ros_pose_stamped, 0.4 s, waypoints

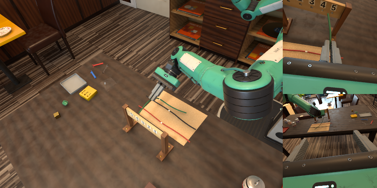R 593 -35 1091, -7 98 -18, 100 7 0, 110. L 455 621 902, 16 83 -54, 99 -12 12, 4. Camera 127 997 1511, 47 -45 -76, -78 -62 -11
right_pose: {position: {x: 0.5930, y: -0.0351, z: 1.0912}, orientation: {x: -0.523, y: -0.563, z: -0.437, w: 0.467}}
right_gripper: {position: 0.1100}
left_pose: {position: {x: 0.4548, y: 0.6208, z: 0.9024}, orientation: {x: -0.637, y: -0.602, z: -0.392, w: 0.279}}
left_gripper: {position: 0.0038}

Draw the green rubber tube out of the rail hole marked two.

right_pose: {position: {x: 0.5930, y: -0.0349, z: 1.0906}, orientation: {x: -0.523, y: -0.563, z: -0.437, w: 0.467}}
left_pose: {position: {x: 0.4603, y: 0.6239, z: 0.8998}, orientation: {x: -0.637, y: -0.602, z: -0.392, w: 0.279}}
left_gripper: {position: 0.0000}
